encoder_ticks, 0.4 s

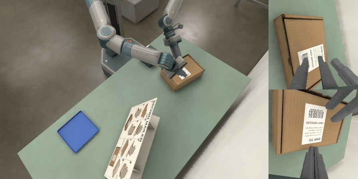R joints 82 34 -86 55 110 -58 31, 854 -234 123, 32 51 -80, 22 78 59, 0. L joints 98 -4 -117 80 52 -53 2, 765 -165 124, 68 -20 -71, 68 -19 71, 26. Torso joints 690. Base. Camera 1021 -838 1000, -34 32 -88, 75 66 -5
2986,2437,1071,2674,3304,1392,2403,0,3164,2005,712,2962,2637,1441,2068,26,690,0,0,2048

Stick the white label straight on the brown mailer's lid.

3040,2551,1069,2793,3317,1345,2435,60,3219,2087,735,2933,2837,1473,1855,60,692,0,0,2048
